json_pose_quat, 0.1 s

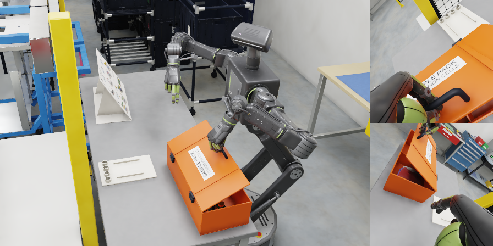R 386 -52 252, 0 -1 -100, 24 97 0, 96, tips 15 -12 123, 24 106 124, 7 106 126, -10 40 66, -22 39 60. L 294 388 233, -24 -2 -97, -97 -9 24, 0, tips 17 -41 124, 26 -47 125, 6 -46 122, -10 -43 56, -22 -42 51. Base. Camera 775 1671 1257, -21 -81 -55, -97 23 3
{"right": {"position": [0.386, -0.052, 0.252], "rotation": [0.001, 0.119, 0.993, -0.003], "gripper": 0.096, "thumb": [0.015, -0.012, 0.123], "index": [0.024, 0.106, 0.124], "middle": [0.007, 0.106, 0.126], "ring": [-0.010, 0.040, 0.066], "little": [-0.022, 0.039, 0.060]}, "left": {"position": [0.294, 0.388, 0.233], "rotation": [0.090, 0.734, -0.668, -0.080], "gripper": 0.000, "thumb": [0.017, -0.041, 0.124], "index": [0.026, -0.047, 0.125], "middle": [0.006, -0.046, 0.122], "ring": [-0.010, -0.043, 0.056], "little": [-0.022, -0.042, 0.051]}, "base": [0.000, 0.000, 0.000]}

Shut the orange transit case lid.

{"right": {"little": [-0.021, 0.039, 0.060]}, "left": {"position": [0.291, 0.387, 0.230], "rotation": [0.090, 0.733, -0.670, -0.080], "thumb": [0.018, -0.057, 0.117], "index": [0.020, -0.037, 0.119], "middle": [0.006, -0.043, 0.121], "ring": [-0.011, -0.043, 0.056], "little": [-0.021, -0.042, 0.051]}}
